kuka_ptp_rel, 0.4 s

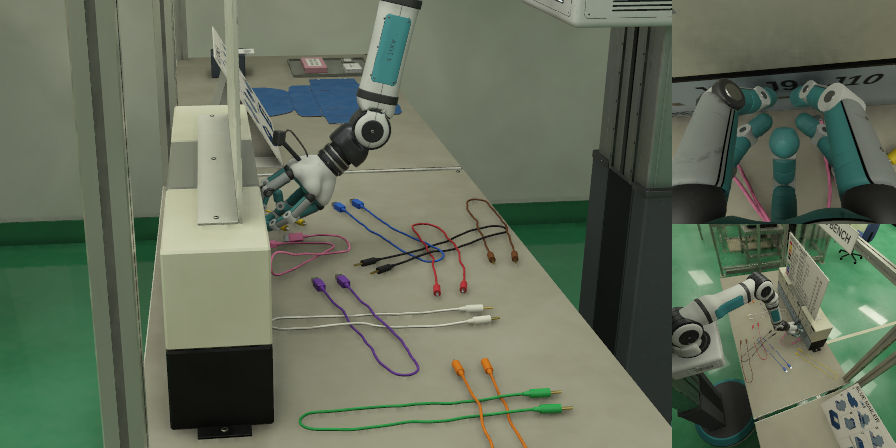R joints -22 81 84 -156 36 -35, 714 198 71, 76 5 -65, -55 -49 -68, 28, tips 0 -25 147, 22 -8 148, 12 16 147, 13 -17 93, -19 -6 147. Torso joints 970. Base. Camera 821 1954 716, -12 -93 -35, -99 13 0

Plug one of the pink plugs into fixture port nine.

PTP_REL {A1 0.06, A2 -4.47, A3 8.18, A4 -0.77, A5 0.49, A6 0.15}
GRIP(27.2)
SET_thumb({thumb_x 0.0, thumb_y 3.2, thumb_z -1.9})
SET_index({index_x 0.8, index_y 0.0, index_z -1.2})
